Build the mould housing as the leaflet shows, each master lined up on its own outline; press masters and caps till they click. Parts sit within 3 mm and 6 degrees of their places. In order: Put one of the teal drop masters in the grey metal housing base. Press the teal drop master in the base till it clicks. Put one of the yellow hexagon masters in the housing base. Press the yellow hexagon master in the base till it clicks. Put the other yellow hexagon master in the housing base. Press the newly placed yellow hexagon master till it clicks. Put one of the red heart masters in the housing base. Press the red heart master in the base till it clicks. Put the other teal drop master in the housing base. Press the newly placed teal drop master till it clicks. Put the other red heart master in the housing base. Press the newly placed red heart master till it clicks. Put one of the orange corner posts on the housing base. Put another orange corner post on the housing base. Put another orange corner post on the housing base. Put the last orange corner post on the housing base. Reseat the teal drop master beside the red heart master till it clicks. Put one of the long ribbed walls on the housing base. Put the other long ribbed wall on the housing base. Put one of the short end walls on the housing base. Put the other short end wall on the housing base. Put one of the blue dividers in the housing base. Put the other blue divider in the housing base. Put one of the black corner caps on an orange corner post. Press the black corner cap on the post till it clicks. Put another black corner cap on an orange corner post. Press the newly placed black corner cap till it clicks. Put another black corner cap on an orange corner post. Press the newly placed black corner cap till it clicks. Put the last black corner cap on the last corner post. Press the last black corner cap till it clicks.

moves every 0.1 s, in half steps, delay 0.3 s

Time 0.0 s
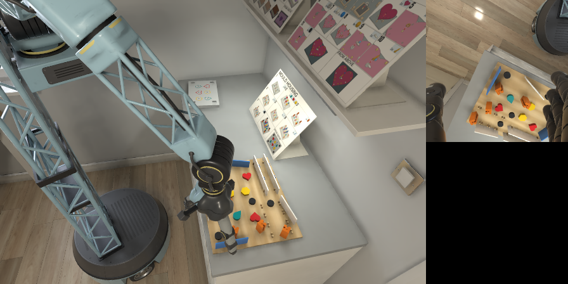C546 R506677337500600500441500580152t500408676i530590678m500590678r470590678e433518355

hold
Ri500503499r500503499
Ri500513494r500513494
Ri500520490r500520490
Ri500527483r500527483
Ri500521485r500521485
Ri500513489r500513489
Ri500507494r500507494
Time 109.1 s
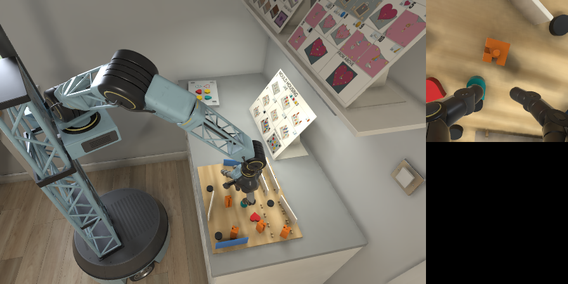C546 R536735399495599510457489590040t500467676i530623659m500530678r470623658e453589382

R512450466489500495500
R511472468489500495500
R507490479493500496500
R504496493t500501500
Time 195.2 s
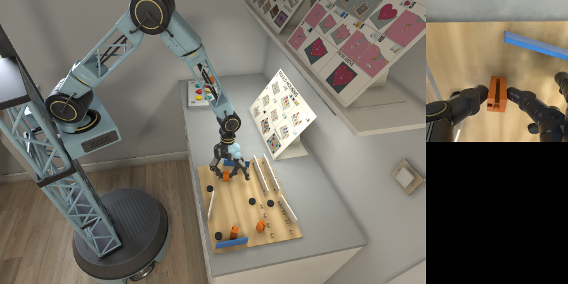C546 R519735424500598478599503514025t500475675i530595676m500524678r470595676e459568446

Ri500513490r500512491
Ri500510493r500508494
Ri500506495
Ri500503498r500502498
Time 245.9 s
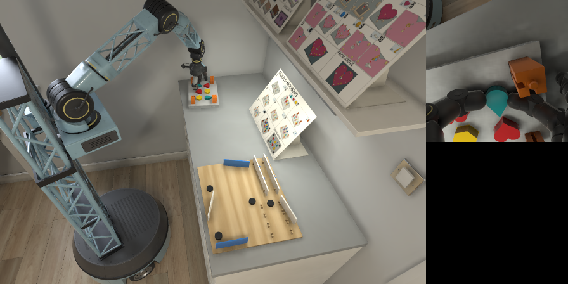C546 R475740610500600500521500598027t500473657i530595676m500524659r470603672e447598523

Rt500506498i500504498m500488495r500499500
R498504498t500511496i500505498m500481491r500501499
R498506498t500512495i500502499m500478489r500501500
R498506498t500512495i500499501m500477489r500498501
R498508500i500497501
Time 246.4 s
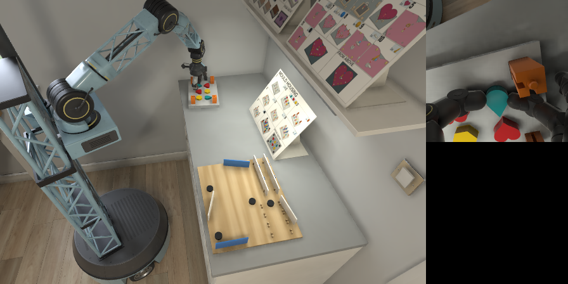C546 R475740610500600500521500598026t500474657i530595676m500524659r470597675e447598523

Rr500497501
Ri500498501
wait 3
R498508498500496500500
R498508498500492500500
R498508498500492500500
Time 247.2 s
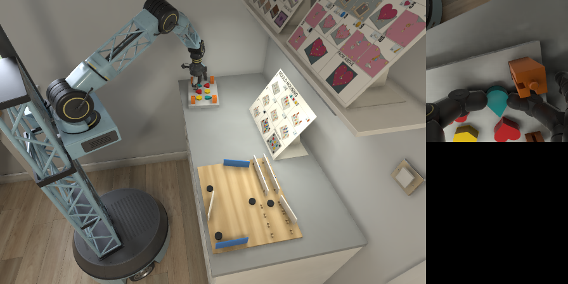C546 R475740610500600500521500598024t500475656i530595676m500523659r470596676e447599524

R498508498500490500500
R498508498500490500500
R498508498500490502500
hold
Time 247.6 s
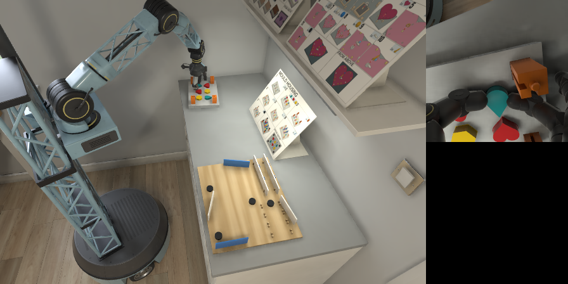C546 R475740610500600500518500598024t500475656i530595676m500523659r470595676e448598523

hold
R500508498500498500500
hold
hold
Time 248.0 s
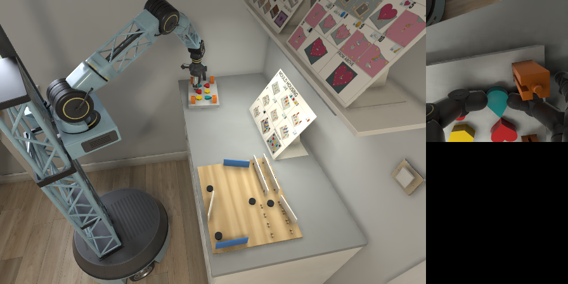C546 R475740610500600500513500599024t500475656i530595676m500523659r470595676e448599523

R500504498
R500502498
R500498498
R500496498
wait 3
R500498500t500510496i500499500m500479490r500499501
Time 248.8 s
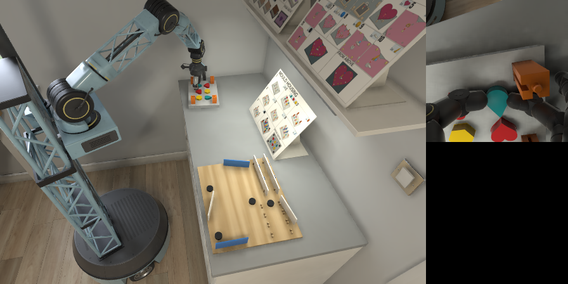C546 R475740610500600500513500599024t500475657i530595676m500523659r470595676e448598523

Rt500507497m500484492
R500494500t500506498m500487494
R498492500t500504499m500489496r500499500
R498490500t500504499m500491496
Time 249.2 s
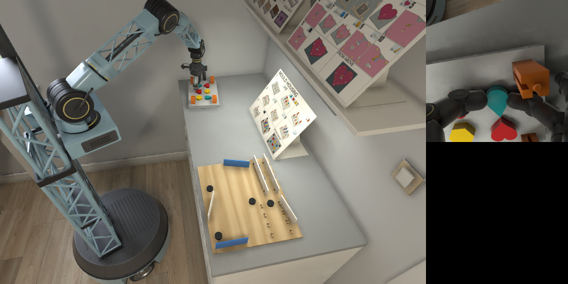C546 R475740609500600500512500599024t500475657i530594676m500523659r470595676e448598523

R500492500t500503499m500492497
R500494500m500493497
Ri500501500
Rm500494498
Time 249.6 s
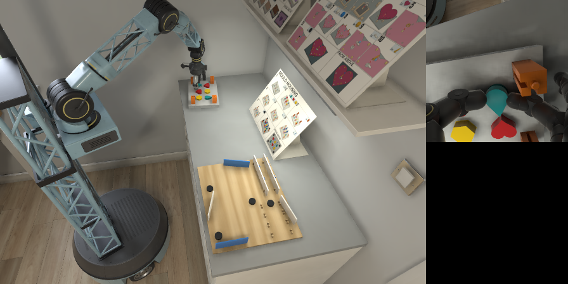C546 R475738609500600500512500599026t500474658i530594676m500523659r470594676e448598522

Rt500503499r500501500
Rm500495498
R502500500498500500500i500501499r500502499
R502500500494500499500i500502499r500502499
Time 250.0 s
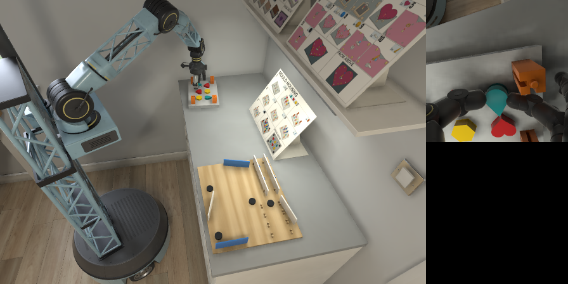C546 R475738609500600500512500599026t500473658i530595676m500523660r470594676e448597522

R502500502492500498500i500503499r500503499
R502500502494500499500i500503499
R502502500496500499500r500502499
R502504498
